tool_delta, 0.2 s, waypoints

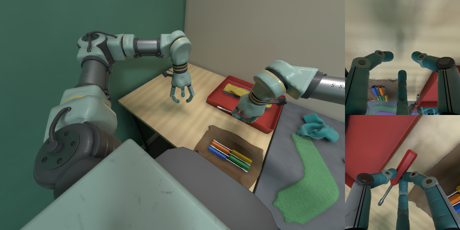R 304 398 320, 16 95 26, -51 30 -80, 7, tips 0 -20 147, 5 5 146, -6 5 146. L 52 396 435, 13 99 -5, 9 4 100, 39, tips 0 28 147, 24 -14 147, -24 -14 146. Base. Camera 481, 0 77 64, 100 0 0

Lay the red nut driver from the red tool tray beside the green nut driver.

R508527492499500501493t500514494i486490489m514490489 L499500500500499501501t500500500i500500500m499500500 B500500500
